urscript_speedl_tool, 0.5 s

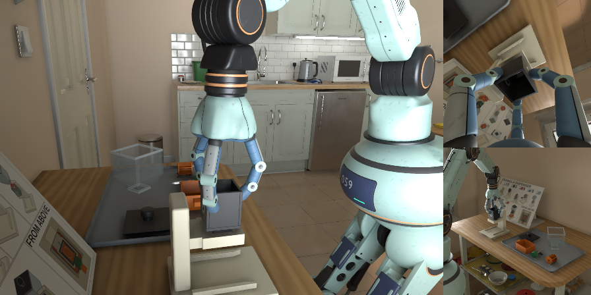R 2 200 439, -3 100 0, 67 2 -74, 53, tips 0 -36 146, 27 15 146, -32 18 146. Base. Camera 361, 0 28 96, 100 -1 0

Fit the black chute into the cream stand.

speedl(in_tool([0.000, 0.000, 0.012, 0.00, 0.00, 0.00]), a=5)
rq_move(186)
set_thumb([0.000, -0.008, 0.003])
set_index([0.009, 0.004, 0.004])
set_middle([-0.009, 0.006, 0.004])
set_base([0.000, 0.000, 0.000])
